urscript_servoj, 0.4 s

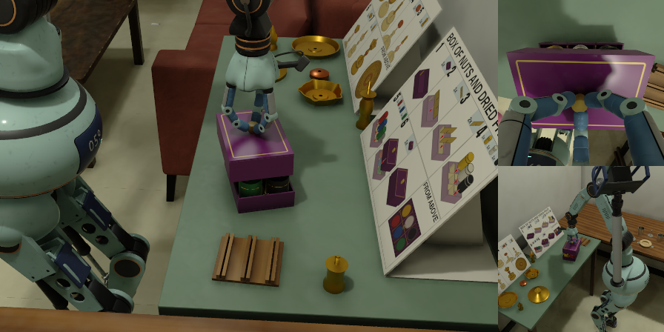R joints 9 22 119 2 32 93, 407 -67 922, 1 0 -100, -25 -97 0, 13, tips 0 -16 144, 11 7 143, -12 7 143. Torso joints 288. Base. Camera 460 -941 1476, -6 80 -60, 100 7 0
servoj([0.1587, 0.3814, 2.0698, 0.0383, 0.5619, 1.6308])
rq_move(232)
set_thumb([0.000, -0.016, 0.144])
set_index([0.011, 0.007, 0.143])
set_middle([-0.012, 0.007, 0.143])
set_torso([0.288])
set_base([0.000, 0.000, 0.0000])

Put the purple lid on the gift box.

servoj([0.1593, 0.4266, 2.0296, 0.0513, 0.5749, 1.6092])
rq_move(254)
set_thumb([0.000, 0.004, 0.132])
set_index([-0.010, -0.007, 0.126])
set_middle([0.012, -0.007, 0.126])
